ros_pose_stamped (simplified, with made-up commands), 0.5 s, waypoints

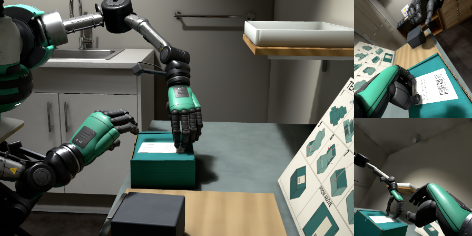R 423 -244 968, 43 84 -35, 39 18 90, 24, tips 15 27 124, 21 66 125, 4 66 125, -12 67 121, -27 69 109. L 536 -53 894, 1 -2 -100, -24 97 -2, 29, tips 15 -25 124, 21 -69 126, 4 -69 125, -12 -70 122, -27 -72 109. Base. Camera 583 -1133 1245, -4 96 -26, 100 5 1
right_pose: {position: {x: 0.4227, y: -0.2439, z: 0.9678}, orientation: {x: 0.299, y: 0.765, z: 0.568, w: 0.056}}
right_gripper: {position: 0.0241}
right_thumb: {thumb_x: 0.0146, thumb_y: 0.0270, thumb_z: 0.1241}
right_index: {index_x: 0.0210, index_y: 0.0663, index_z: 0.1255}
right_middle: {middle_x: 0.0043, middle_y: 0.0659, middle_z: 0.1255}
right_ring: {ring_x: -0.0123, ring_y: 0.0668, ring_z: 0.1212}
right_little: {little_x: -0.0271, little_y: 0.0686, little_z: 0.1089}
left_pose: {position: {x: 0.5362, y: -0.0530, z: 0.8941}, orientation: {x: -0.121, y: 0.993, z: -0.009, w: 0.005}}
left_gripper: {position: 0.0290}
left_thumb: {thumb_x: 0.0145, thumb_y: -0.0249, thumb_z: 0.1245}
left_index: {index_x: 0.0207, index_y: -0.0687, index_z: 0.1257}
left_middle: {middle_x: 0.0040, middle_y: -0.0690, middle_z: 0.1254}
left_ring: {ring_x: -0.0121, ring_y: -0.0697, ring_z: 0.1216}
left_little: {little_x: -0.0272, little_y: -0.0723, little_z: 0.1089}
base: {forward: 0.0000, left: 0.0000, turn_left: 0.000}

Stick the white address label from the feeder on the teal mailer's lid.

right_pose: {position: {x: 0.4228, y: -0.2428, z: 0.9674}, orientation: {x: 0.299, y: 0.766, z: 0.566, w: 0.052}}
right_thumb: {thumb_x: 0.0145, thumb_y: 0.0276, thumb_z: 0.1249}
right_index: {index_x: 0.0210, index_y: 0.0660, index_z: 0.1257}
right_middle: {middle_x: 0.0043, middle_y: 0.0660, middle_z: 0.1254}
right_ring: {ring_x: -0.0123, ring_y: 0.0668, ring_z: 0.1211}
right_little: {little_x: -0.0276, little_y: 0.0686, little_z: 0.1089}
left_pose: {position: {x: 0.5363, y: -0.0528, z: 0.8847}, orientation: {x: -0.117, y: 0.993, z: -0.010, w: 0.007}}
left_gripper: {position: 0.0293}
left_thumb: {thumb_x: 0.0147, thumb_y: -0.0245, thumb_z: 0.1245}
left_index: {index_x: 0.0207, index_y: -0.0689, index_z: 0.1257}
left_middle: {middle_x: 0.0040, middle_y: -0.0692, middle_z: 0.1255}
left_ring: {ring_x: -0.0122, ring_y: -0.0701, ring_z: 0.1217}
left_little: {little_x: -0.0273, little_y: -0.0730, little_z: 0.1089}
base: {forward: 0.0000, left: -0.0002, turn_left: -0.001}
